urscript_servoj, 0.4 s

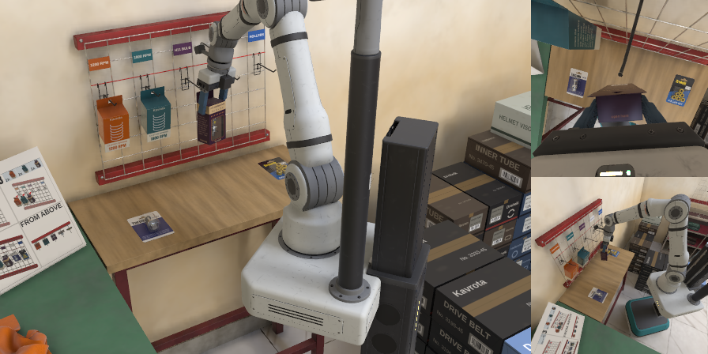R joints 40 18 103 11 51 149, 489 -319 301, 22 2 -98, -27 -96 -7, 70. Torso joints 579. Camera -337 1201 1018, 35 -80 -48, -92 -39 -1
servoj([0.7035, 0.3215, 1.7893, 0.1975, 0.8826, 2.6065])
rq_move(93)
set_torso([0.579])

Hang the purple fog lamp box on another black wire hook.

servoj([0.6786, 0.2972, 1.7674, 0.1594, 0.8961, 2.8824])
rq_move(115)
